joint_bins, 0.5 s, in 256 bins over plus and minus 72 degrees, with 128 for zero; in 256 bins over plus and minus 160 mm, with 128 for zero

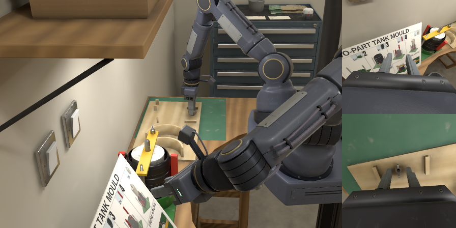R joints 24 40 -33 104 18 27 -46, 328 -493 833, 0 0 -100, 28 96 0, 36. L joints 81 22 45 86 28 63 81, 469 444 1128, 61 -55 -57, -67 -74 0, 34. Torso joints 573. Base. Camera 470 1160 1662, -3 -89 -45, -100 5 -3

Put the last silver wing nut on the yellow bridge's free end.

130 131 129 127 129 127 127 83 128 128 128 128 128 128 128 79 128 128 128 128
